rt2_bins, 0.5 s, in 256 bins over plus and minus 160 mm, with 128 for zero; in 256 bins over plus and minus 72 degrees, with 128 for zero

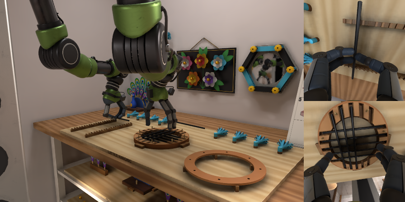R 459 59 814, -1 -9 -100, -1 -100 9, 106, tips 0 -62 145, 12 61 147, -12 61 147. L 488 359 778, 21 0 -98, -98 1 -21, 2, tips 0 10 128, 12 -9 130, -12 -8 130. Base. Camera -181 -543 1048, 70 70 -17, 70 -71 -2

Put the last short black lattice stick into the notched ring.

0 106 30 128 130 128 122 125 128 144 128 128 114 129 128 113 128 128 128 128 128 128 128 255 128 128 128 128 128 128 128 128 128 128 128 128
